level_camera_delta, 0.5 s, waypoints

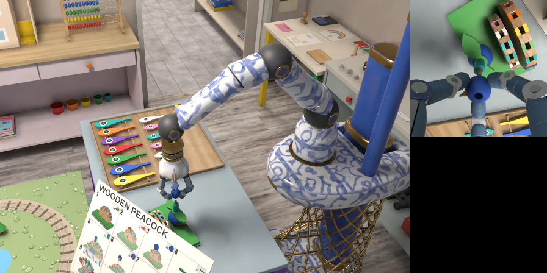R -72 973 954, 2 100 1, -91 2 41, 26, tips 0 -20 146, 17 10 147, -19 11 146. Base. Camera 1140, 1 62 78, 100 -2 0

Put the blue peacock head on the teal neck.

R499504498499500500485t500505498i493497497m506497498 B500500500
